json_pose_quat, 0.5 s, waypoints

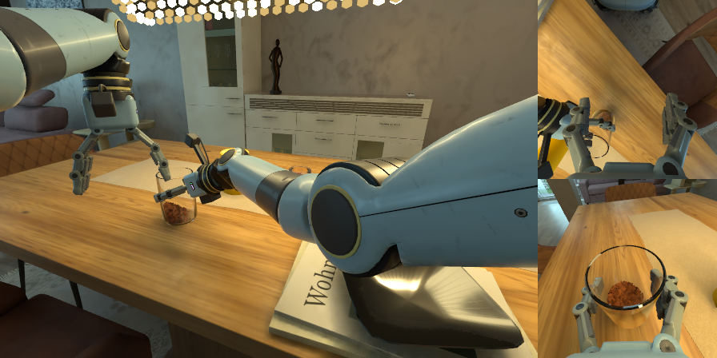R 796 -46 69, 74 53 -42, 58 -82 -2, 79. L 634 28 161, -11 0 -99, 0 100 0, 104. Camera 162 -36 334, 86 -36 -37, -39 -92 0
{"right": {"position": [0.796, -0.046, 0.069], "rotation": [0.171, -0.805, -0.250, -0.510], "gripper": 0.079}, "left": {"position": [0.634, 0.028, 0.161], "rotation": [0.053, 0.000, -0.999, 0.000], "gripper": 0.104}}

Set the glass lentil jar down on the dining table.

{"right": {"position": [0.797, -0.047, 0.069], "gripper": 0.099}}
